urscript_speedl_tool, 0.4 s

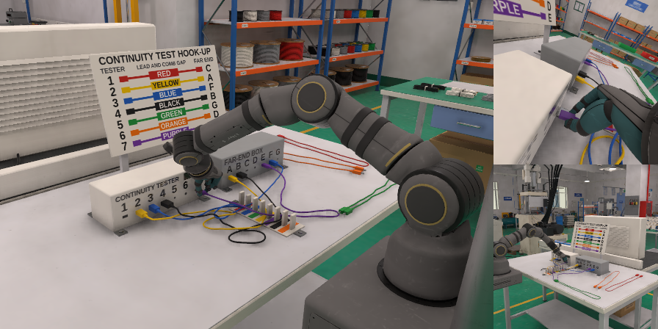R -97 490 1026, -27 92 30, 75 1 66, 2, tips 12 28 104, 14 48 106, 6 38 53. Base. Camera 525, 1 37 93, 100 -3 0

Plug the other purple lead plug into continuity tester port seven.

speedl(in_tool([-0.017, 0.002, -0.009, 0.00, 0.00, 0.00]), a=5)
rq_move(255)
set_thumb([0.000, 0.000, 0.000])
set_index([0.000, 0.000, 0.000])
set_middle([0.000, 0.000, 0.000])
set_base([0.000, 0.000, 0.000])
